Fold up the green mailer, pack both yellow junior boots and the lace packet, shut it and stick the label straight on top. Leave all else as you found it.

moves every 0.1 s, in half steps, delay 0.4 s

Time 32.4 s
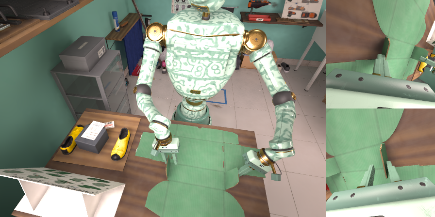C544 R511695360517595476404522519035e473655440 L575698350453587488412455516000e641650419

R539542495500500516500 L463538506492500461500
R527540497499500511500 L474540507496500474500
R516534500500500506500 L486536505498500486500
R507520499500500503500 L496522501499500493500
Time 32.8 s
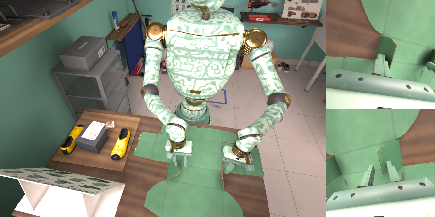C544 R522701358508597478402512518034e484652435 L564702352486597481402490518000e628648411

hold
R501506501
hold
L500500500
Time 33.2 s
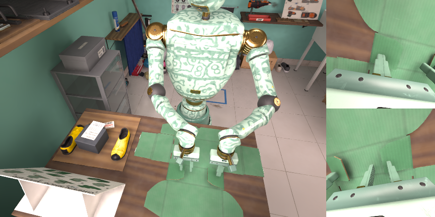C544 R525706358502598478402507518035e490651434 L561708353496598479402500518000e619649410

hold
hold
hold
hold
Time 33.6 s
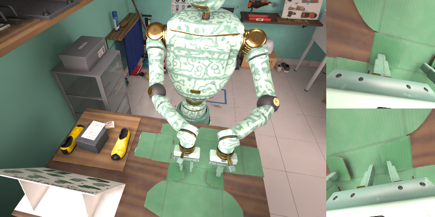C544 R525706358502598478402506518035e490651434 L561708353496598479402500518000e619649410

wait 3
R501498501501500499494 L501494501
R500462506 L503456503503500500500
R494422511504500499493 L507416507507500499500
R470412524507500499500 L524406519507500499500
R448424535508500501494 L543416531507500499500
R431448545507500502500e441516518 L564438542507500499500
R419466553507498502495e432522526 L575460554509500498500
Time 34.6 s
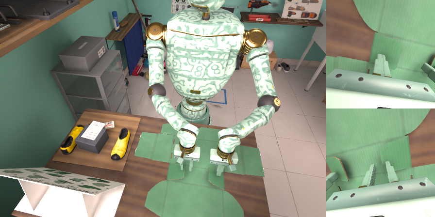C544 R524698359503598480402506518024e489650434 L562699353497598482402500518000e621646408

R416476559507498502500 L575486567509500498500
R421482565508500501496 L570506577509500498500
R434496577508500501500e410504540 L564518582509500498500
R446510587508500503493e401494545 L561526585509500498500
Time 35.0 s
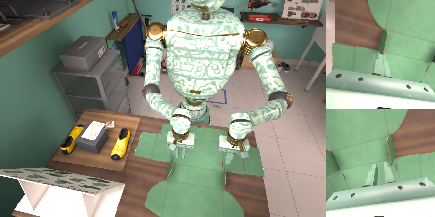C544 R513686367502599484402505518013e477654438 L573686360497599485402499518000e636640409

R459522595510500502500e414500554 L559530584509500498500
R467528599508500501500e433508560 L556532584509500498500
R471530600508500501500e442510564 L549538585509500498500
R473530599510500502500e449510566 L542546583509500498500
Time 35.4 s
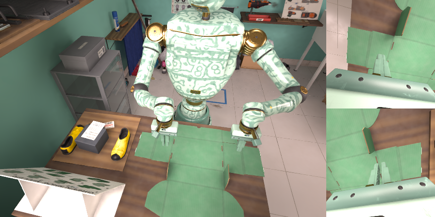C544 R496685385501599488402503518000e458656447 L589688379498600491402500518000e653639419

R478536596510500502500e462514568 L528562571509500498500
R489546593508498501500 L515572553507500499500
R497562575508498501500 L505548530
R504572555508500501500
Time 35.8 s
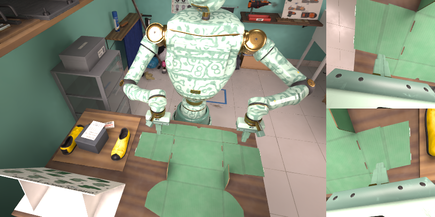C544 R491690403501600493402502518000e446659462 L599695395499600496402500518000e665638431

R505548530
hold
R500500503
L500500500
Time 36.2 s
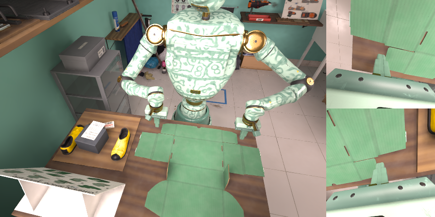C544 R490704422500600499402500518000e444664476 L602706404500600499402500518000e667640436

R499502501 L500502500
R501512501e511510509 L503514503
R504522502 L505528506501498499500
R504522502 L502526506
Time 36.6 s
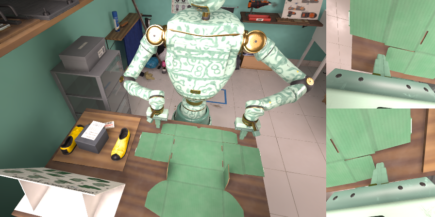C544 R490706423500600500402500518000e444665478 L602706404500600499402500518000e667640436

R503518500 L499518501
R506508500 L493508501
R510506499 L489508502
R514506498 L484508503
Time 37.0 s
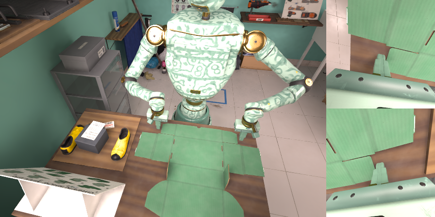C544 R490710424500600500402500518000e447667480 L603711405501600500401501517000e666642437

R519504497 L480504504
R516490497 L481492503501500504500
R511476498 L487476501
R510466499 L489466502
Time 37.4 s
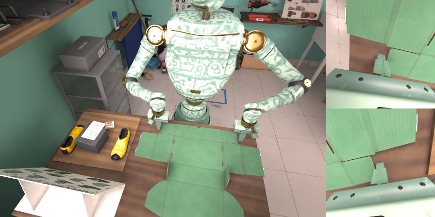C544 R491710424499600500402499518000e447668479 L602711405502600500402502517000e665643436

R513464499 L486466505
R517466498 L483466505
R521466497e502490472 L480466504
R524466497 L476468506
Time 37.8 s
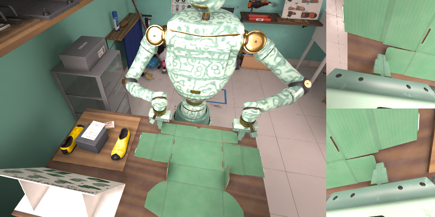C544 R493706423499600500402499518000e447666476 L600707405501600500402501517000e665642435

R523474499e493482471 L478474506501500504500
R494496502498500486500e478490517 L504496502502500514500
R467520508497500473500 L534520496504500526500
R464544508495500464500 L537544497506500534500
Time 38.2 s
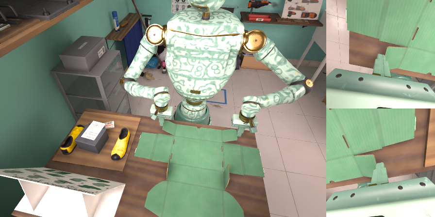C544 R496699423499600500402499518000e445663470 L597700406501600500402501517000e664640432

R477560504492500461500 L523558496505500539500
R487542501494500476500 L512540495501500526500
R494514500496500493500
R500502500 L501500499500500503500
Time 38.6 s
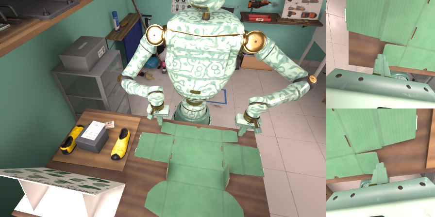C544 R491704424520598498404520517000e441664481 L601706406481598505403480517000e671636439

hold
hold
R514502495497500484500 L484504503502500514500
R527502492496500469500e518514527 L471506507505500530500e503508519
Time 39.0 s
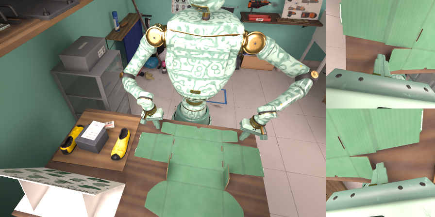C544 R490708424527596495405527516000e442666489 L602709405473596505405473517000e673635443

R526494496495500464500e515512529 L474494507505500536500
R519482497494502463500e504506529 L481482503505500536500
R520474498494502466500e503504524 L479474503505500536500
R524474497495500470500 L474472504504500531500
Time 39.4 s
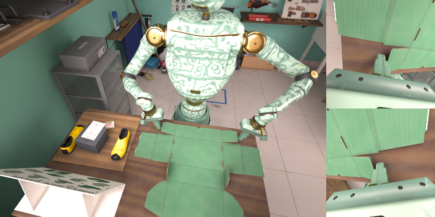C544 R494708422541591494410542516000e444668492 L599710406459591508410459516000e674636445

R530472495496500480500 L471472504502500520500
R537472494 L464474508
R543474494502500509500 L458474507501500492500
R546480494504498523500 L455480510499500477500
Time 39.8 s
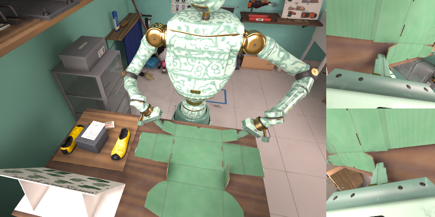C544 R499703422561578489423562514000e445669497 L594704407439578511423438514000e676634448

R550484493506498537500e519500422 L450486510494500463500
R552490492508500549500e532498397 L445492511492500451500
R553502491509500553500e545494385 L444504509492498446500
R553516491508500552500 L444516506492498446500
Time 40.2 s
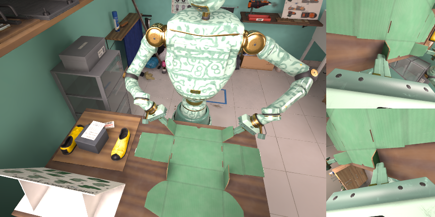C544 R508698420553584491417554514000e446669490 L585699409447584510417446514000e673637444

R547528490506500546500 L450528504492500454500
R537534494505500539500 L460536503492500461500
R526536499503500524500 L474538504496500474500
R516532500502500511500 L484532503498500486500
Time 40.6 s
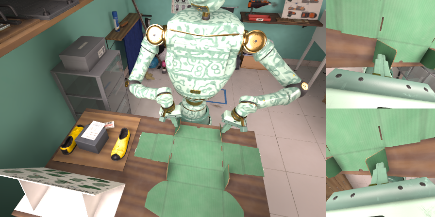C544 R519699418521598497404521517000e456668466 L574701410479598505404479516000e655648429

R507520502 L494520502
R503506503500500500500
hold
hold
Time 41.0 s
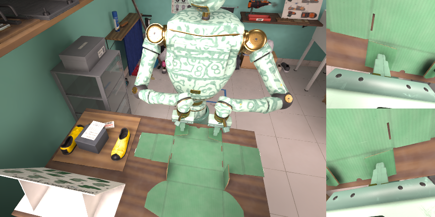C544 R525707417500600500402500517000e466667457 L568709411500600500401500517000e640654421

hold
hold
hold
hold
hold
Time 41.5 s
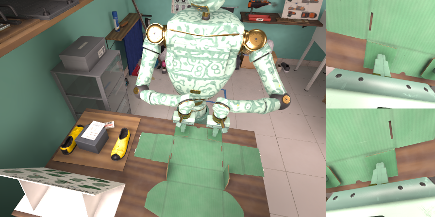C544 R525708417500600500402500517000e466667457 L568709411500600500401500517000e639654421

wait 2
R500498500 L500498500
R501484499 L497472497
R501470499500496500500 L493442493499504501500
R501464499500480500500e498486480 L488428487496520504500
R503462500500460500510e497482479 L481430479492538509500
R503462500500448500500e486468467 L474440467491552514500
R501464499500442500519e485466465 L466454455491558514510
R499464499500440500500e484464466 L455474452491558514509
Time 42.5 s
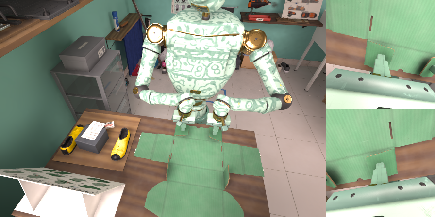C544 R525702417500600500401500511000e466665454 L566698409499600499403499523000e639649417

R496464501500440500517e482462468 L445492455489558515510
R490464504501442501500 L438508466488558516500
R487466503501442501517e479464479 L435518475488558516516e457538514
R483470505501440499500e477470489 L433524479486558515500
